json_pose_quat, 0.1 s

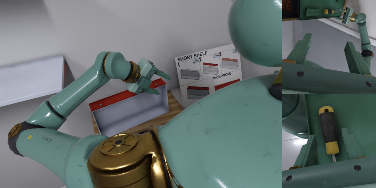R 365 -402 906, -4 66 -75, 100 7 1, 46. L 369 61 1191, 6 -79 -61, 4 -61 79, 61. Base. Camera -80 229 1568, 74 -15 -66, -25 -97 -7
{"right": {"position": [0.365, -0.402, 0.906], "rotation": [0.257, -0.634, -0.686, -0.246], "gripper": 0.046}, "left": {"position": [0.369, 0.061, 1.191], "rotation": [0.442, 0.897, 0.029, 0.019], "gripper": 0.061}, "base": [0.000, 0.000, 0.000]}

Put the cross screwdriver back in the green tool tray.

{"right": {"position": [0.364, -0.398, 0.941], "rotation": [0.258, -0.634, -0.686, -0.247]}}
